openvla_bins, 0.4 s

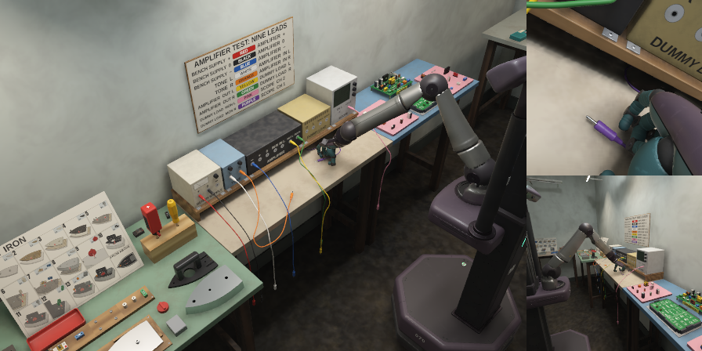R 271 -60 2064, -1 82 58, -50 -50 70, 30, tips 16 16 107, 16 78 107, 6 43 74, -10 40 66, -21 39 59. Base. Camera 2113, -6 -76 -65

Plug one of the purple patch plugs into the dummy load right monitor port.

130 130 125 125 125 131 59 129 134 128 128 126 128 128 128 128 128 128 128 128 128 128 128 128 128
